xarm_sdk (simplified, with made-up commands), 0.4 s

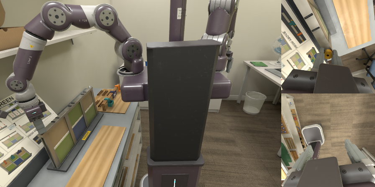R 296 -355 333, 0 0 -100, 0 -100 0, 94. L -134 578 262, 0 0 -100, -70 -71 0, 24. Base. Camera -637 115 683, 88 4 -47, 2 -100 -5
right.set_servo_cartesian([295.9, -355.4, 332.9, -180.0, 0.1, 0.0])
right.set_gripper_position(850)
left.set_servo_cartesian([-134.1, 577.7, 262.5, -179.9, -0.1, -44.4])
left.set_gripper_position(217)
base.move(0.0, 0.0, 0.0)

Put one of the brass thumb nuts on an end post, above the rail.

right.set_servo_cartesian([295.7, -355.3, 333.0, -179.9, 0.1, 0.0])
left.set_servo_cartesian([-135.1, 578.2, 260.8, -179.9, -0.2, -45.6])
left.set_gripper_position(308)
